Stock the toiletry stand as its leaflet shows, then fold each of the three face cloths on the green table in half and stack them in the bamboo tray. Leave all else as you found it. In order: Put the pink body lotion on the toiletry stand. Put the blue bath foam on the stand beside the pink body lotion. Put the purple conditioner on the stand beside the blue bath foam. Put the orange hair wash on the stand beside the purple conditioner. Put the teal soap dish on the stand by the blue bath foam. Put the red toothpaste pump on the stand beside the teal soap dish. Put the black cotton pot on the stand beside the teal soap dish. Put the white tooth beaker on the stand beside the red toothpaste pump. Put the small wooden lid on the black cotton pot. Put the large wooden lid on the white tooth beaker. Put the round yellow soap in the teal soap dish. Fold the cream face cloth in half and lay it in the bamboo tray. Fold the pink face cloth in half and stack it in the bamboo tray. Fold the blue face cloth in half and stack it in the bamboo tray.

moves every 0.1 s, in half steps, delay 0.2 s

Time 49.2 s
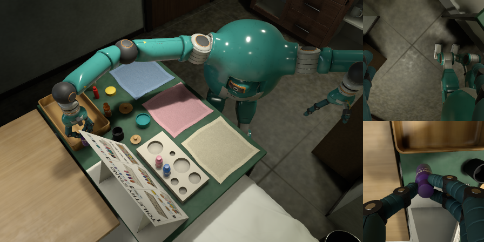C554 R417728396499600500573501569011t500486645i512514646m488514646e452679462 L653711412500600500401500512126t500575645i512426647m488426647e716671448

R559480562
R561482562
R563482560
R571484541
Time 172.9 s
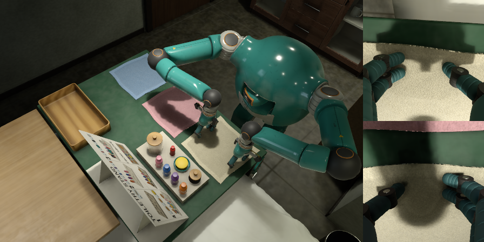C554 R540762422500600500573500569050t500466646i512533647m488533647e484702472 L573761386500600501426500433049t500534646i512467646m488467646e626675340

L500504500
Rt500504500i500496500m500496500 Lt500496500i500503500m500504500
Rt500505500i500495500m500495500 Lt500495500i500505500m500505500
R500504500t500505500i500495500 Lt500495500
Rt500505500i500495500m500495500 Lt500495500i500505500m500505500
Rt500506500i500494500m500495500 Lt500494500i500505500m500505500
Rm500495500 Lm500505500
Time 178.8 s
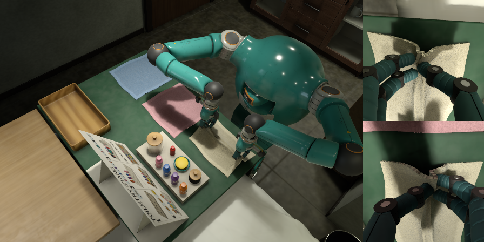C554 R541749422500600500573500569000t500505642i512521646m488520646e485694472 L573749386500600500426500433000t500501643i512482645m488485646e630669341

R500458500 L500458500
R500458500 L500456500e509474510
R500456500 L500458500
R500458500 L500458500
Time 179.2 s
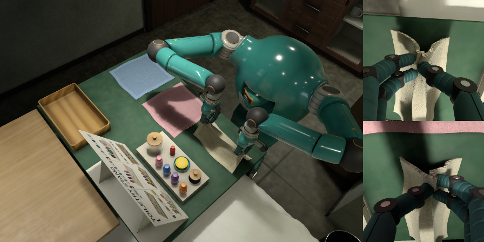C554 R540740422500600500573500569000t500505642i512521646m488520646e485689471 L573739386500600500426500433000t500501643i512482645m488485646e632664343

R502460500 L500460500
R502464500 L500464500
R500468500 L500466500
R500470500 L500470500
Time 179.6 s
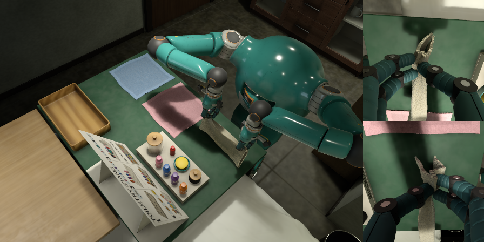C554 R541731422500600500573500569000t500505642i512521646m488520646e486685471 L573731386500600500426500433000t500501643i512482645m488485646e634661344

R500472500 L500472500
R500476500 L500476500
R500478500 L500478502
R500482500 L498482502
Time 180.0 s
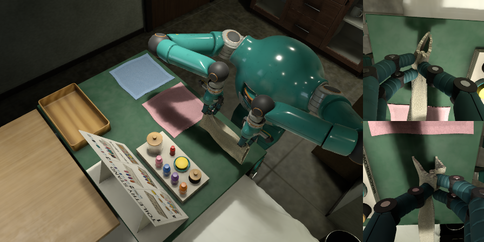C554 R541725421500600500573500569000t500505642i512521646m488520646e486682471 L573725386500600500426500433000t500501643i512482645m488485646e635659345

R500484500 L498486500
R500488498 L500488500
hold
hold
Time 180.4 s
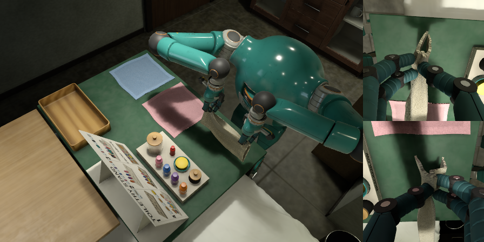C554 R541722421500600500573500569000t500505642i512521646m488520646e487680471 L573721386500600500426500433000t500501643i512482645m488485646e635658345

hold
hold
hold
hold
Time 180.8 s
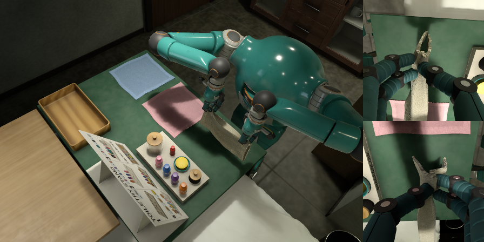C554 R541722421500600500573500569000t500505642i512521646m488520646e487680471 L573721386500600500426500433000t500501643i512482645m488485646e635658345

hold
hold
hold
hold
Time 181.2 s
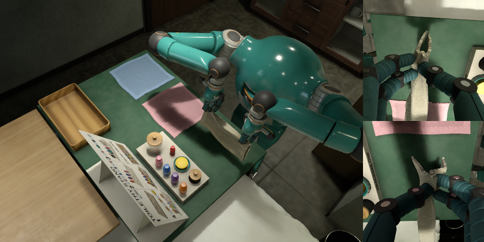C554 R541722421500600500573500569000t500505642i512521646m488520646e487680471 L573721386500600500426500433000t500501643i512482645m488485646e635658345

hold
hold
B500498500
B500495500
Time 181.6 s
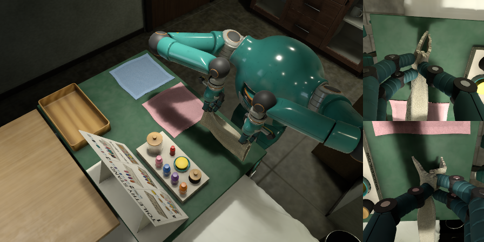C554 R541722421500600500573500569000t500505642i512521646m488520646e487680471 L573721386500600500426500433000t500501643i512482645m488485646e635658345

B500491499
B500486499
B501482499
B501478498
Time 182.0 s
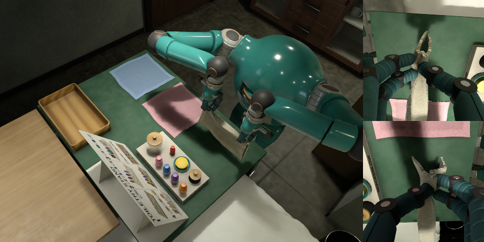C554 R538722424500600501573500568000t500505642i512521646m488520646e484680473 L570721389500600500426500433000t500501643i512482645m488485646e633658348

B501475498
B501472498
R500498502 B501469498
B500467497
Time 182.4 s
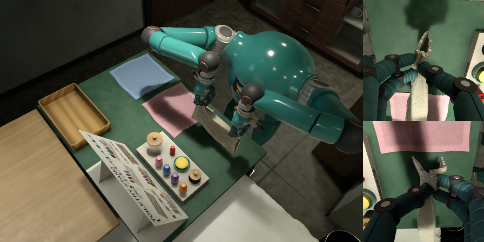C554 R530722431500600500573500568000t500505642i512521646m488520646e476680481 L562721396500600500425500433000t500501643i512482645m488485646e624658355

B500465497
B501463497
B501462497
B501462497
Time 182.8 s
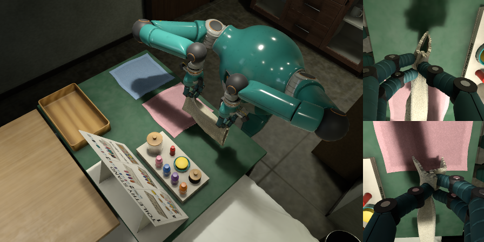C554 R519721442500600500574500567000t500505642i512521646m488520646e465680492 L550721407500600500425500434000t500501643i512482645m488485646e612658365

B501461498
B501462498
B501463497
B501464497
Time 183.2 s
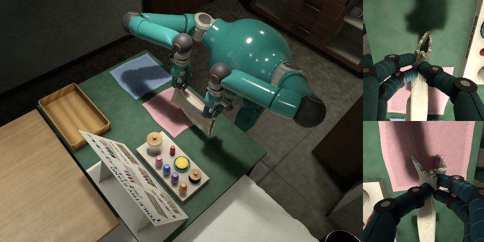C554 R506721454500600500574500567000t500505642i512521646m488520646e453680504 L537721418500600500424500435000t500501643i512482645m488486646e599658376

B501466497
B501468498
B501471498
B500474498
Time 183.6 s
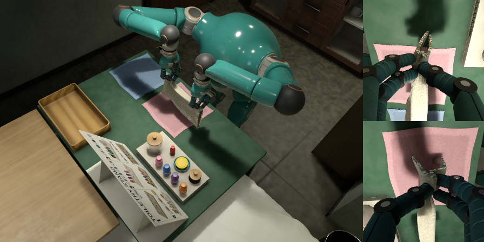C554 R495721465500600500575500566000t500505642i512521646m488520646e442680516 L525721429500600500424500435000t500501643i512482645m488486646e587658386

B500478498
B501481499
B501485499
B500489499
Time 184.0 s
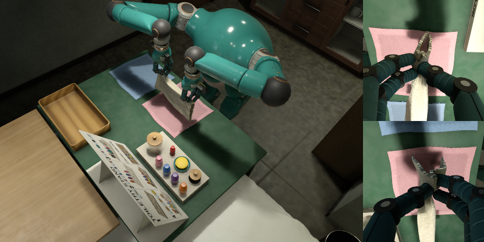C554 R487721472500600500575500566000t500505642i512521646m488520646e435680523 L518721436500600500423500436000t500501643i512482645m488486646e579658393

Ri500487496 B500493499
R502500500
hold
B500499500
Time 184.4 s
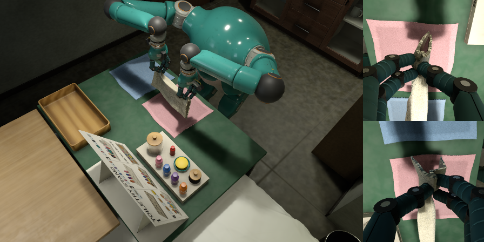C554 R485721475500600500575500566000t500505642i512521646m488520646e433680526 L515721439500600500423500436000t500501643i512482645m488486646e576658395

B500498500
B500496500
B500495500
B500495500
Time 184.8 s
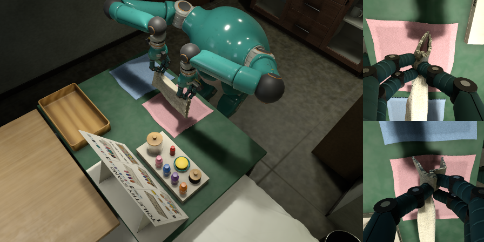C554 R484721475500600500575500566000t500505642i512521646m488520646e432680527 L515721439500600500423500436000t500501643i512482645m488486646e576658396

B500494499
B500493499
B500492499
B500492500
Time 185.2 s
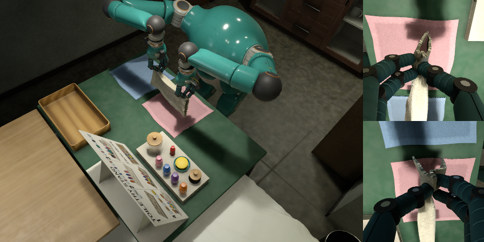C554 R482721477500600500575500566000t500505642i512521646m488520646e430680529 L513721441500600500423500436000t500501643i512482645m488486646e574658397

B501492500
B501491499
B500490499
B500490499
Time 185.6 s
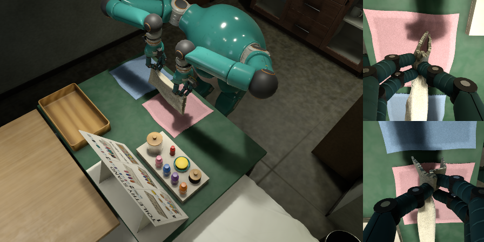C554 R480721480500600500576500566000t500505642i512521646m488520646e428680531 L510721443500600500423500436000t500501643i512482645m488486646e571658400

B500489499
B500489499
B500489500
B501489499
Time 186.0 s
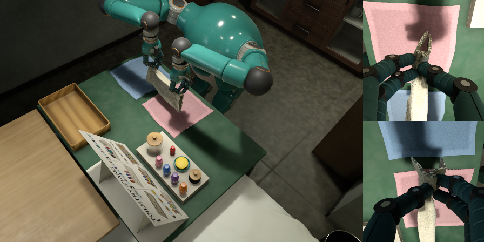C554 R476721483500600500576500565000t500505642i512521646m488520646e425680535 L507721447500600500423500436000t500501643i512482645m488486646e567658403

B501489499
B500490499
B500490500
B500490499
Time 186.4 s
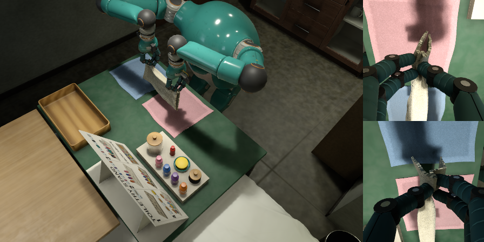C554 R473722487500600500576500565000t500505642i512521646m488520646e421680538 L503721450500600500423500436000t500501643i512482645m488486646e564658406

B500490499
B500490499
B500490500
B501491499
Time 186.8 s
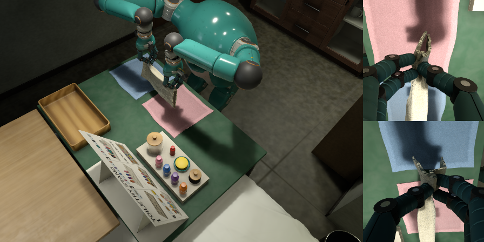C554 R470721490500600500576500565000t500505642i512521646m488520646e418680542 L500721453500600500423500437000t500501643i512482645m488486646e561658409

B501492499
L500500498 B500493499
B500494500
B500495500
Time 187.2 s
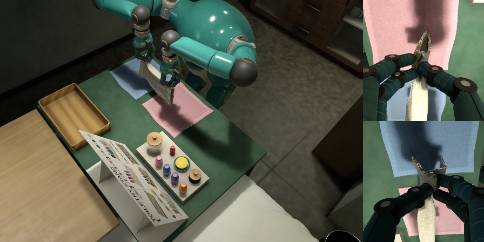C554 R467722492500600500576500565000t500505642i512521646m488520646e416680544 L497721456500600500422500437000t500501643i512482645m488486646e558658412

B500495500
B500496500
B500497500
hold
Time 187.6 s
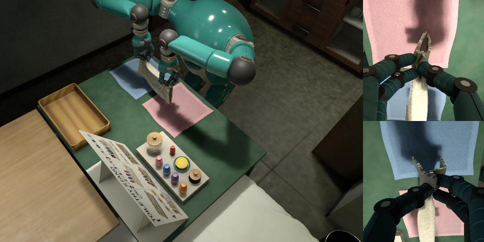C554 R465721494500600500576500565000t500505642i512521646m488520646e414680546 L496721457500600500422500437000t500501643i512482645m488486646e556658413

B500499500
hold
hold
hold
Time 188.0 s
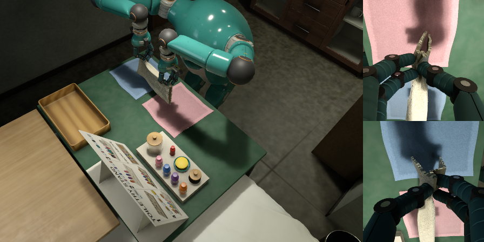C554 R465721494500600500576500565000t500505642i512521646m488520646e414680546 L495721458500600500422500437000t500501643i512482645m488486646e556658414

hold
hold
hold
hold
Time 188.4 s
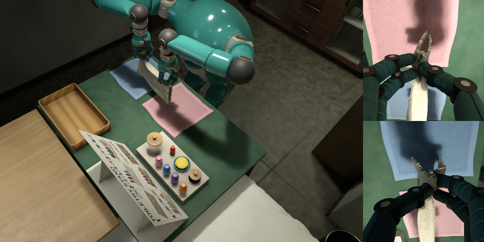C554 R465721494500600500576500565000t500505642i512521646m488520646e414680546 L495721458500600500422500437000t500501643i512482645m488486646e556658414

hold
hold
hold
hold
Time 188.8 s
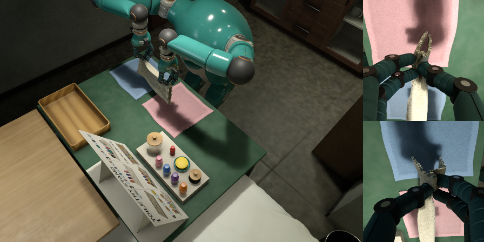C554 R465721494500600500576500565000t500505642i512521646m488520646e414680546 L495721458500600500422500437000t500501643i512482645m488486646e556658414

hold
hold
hold
hold
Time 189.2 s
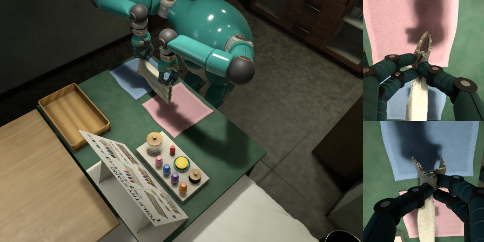C554 R465721494500600500576500565000t500505642i512521646m488520646e414680546 L495721458500600500422500437000t500501643i512482645m488486646e556658414

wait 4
R490500500 L490498500498500500500
R477498499498500502500 L477498499498500502500
R465496498497498505500e494490528 L467498499497498505500
R458496497495498505500e496480536 L459496499495498505500
R450494497493498506500e495486540 L452494499495498505500
R442494497493498506500e493494543 L444494498494498508500
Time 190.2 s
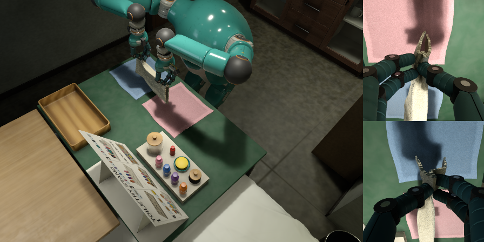C554 R460721494498600499576502565000t500505642i512521646m488520646e413678551 L490721457498600498423497436000t500501643i512482645m488486646e551657415

R432496497494498508500t500514491e493504541 L434496497494498508500
R425494496494498508500 L426492498492498508500
R419492496492498510500 L421492497492498510500
R417494496492498510500 L420494498492496510500
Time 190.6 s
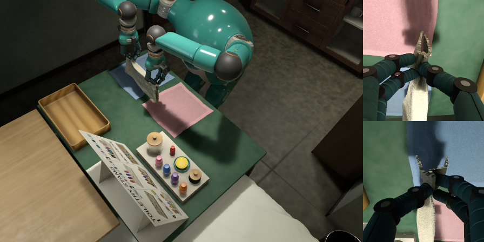C554 R446720493493600494574509566000t500505642i512521646m488520646e412678560 L477719457493600494424491435000t500501643i512482645m488486646e541656419

R417494494492498510500 L419494494490496510500
R418494492490498510500 L420492492490498510500
R419494486490498510500 L420494483491498512500
R421496477490498510500 L422496475491498512500
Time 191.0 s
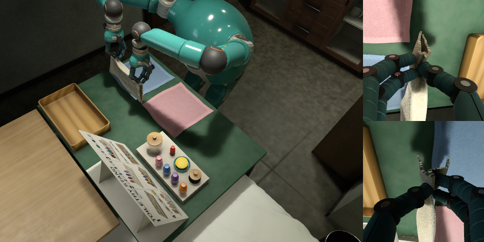C554 R428718492487598488572518567000t500504642i512521646m488520646e411679568 L459718456487598487427482435000t500501643i512482645m488486646e530657425

R425498466489498513500 L426500464489500513500
R429500459489500513500 L431500456489500513500e473506518
R434502452489500513500i500487496 L437502449489500513500
R437502447489500513500 L440500444487500513500
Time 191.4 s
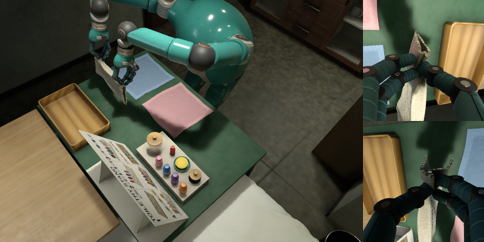C554 R411718486479596480570528566000t500504642i512520646m488519646e411681568 L443718450479596481429471436000t500501643i512482644m488486646e522659430

R438504444489500513500 L442504443487500513500
R440504442489500513500 L442504442489500513500
R440506442487500513500 L443506441489500513500
R440506442487500513500 L443506441489500513500
